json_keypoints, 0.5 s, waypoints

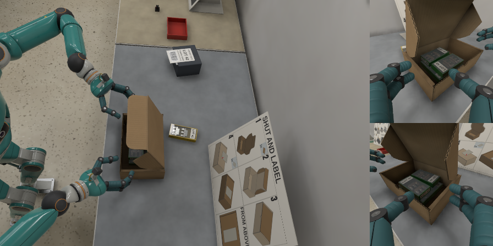R 585 -157 109, 70 62 -35, 67 -75 1, 62, tips 0 -39 146, 12 39 147, -12 40 147. L 577 80 110, 74 -57 -35, -62 -79 -1, 63, tips 0 40 145, 12 -42 146, -12 -38 147. Base. Camera 658 -546 1045, 13 52 -85, 99 -3 13
{"right": {"points": [501.3, -231.2, 151.1, 558.0, -126.1, 108.3, 612.6, -187.3, 109.1], "thumb": [0.0, -39.4, 145.7], "index": [11.5, 39.3, 146.9], "middle": [-11.5, 40.3, 146.7]}, "left": {"points": [488.0, 149.3, 151.6, 551.5, 47.7, 109.6, 602.5, 113.0, 110.4], "thumb": [0.0, 39.7, 145.4], "index": [11.5, -42.4, 146.1], "middle": [-11.5, -38.0, 146.7]}, "base": [0.0, 0.0, 0.000]}

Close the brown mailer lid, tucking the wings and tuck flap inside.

{"right": {"points": [511.7, -262.6, 163.0, 552.1, -153.3, 111.2, 616.4, -211.2, 111.5], "thumb": [0.0, -41.8, 145.6], "index": [11.5, 41.3, 146.9], "middle": [-11.5, 41.6, 146.7]}, "left": {"points": [497.3, 182.3, 164.0, 545.9, 76.5, 112.2, 605.5, 138.1, 113.2], "thumb": [0.0, 41.9, 145.3], "index": [11.5, -40.8, 146.2], "middle": [-11.5, -40.9, 146.5]}, "base": [0.8, 0.2, 0.000]}
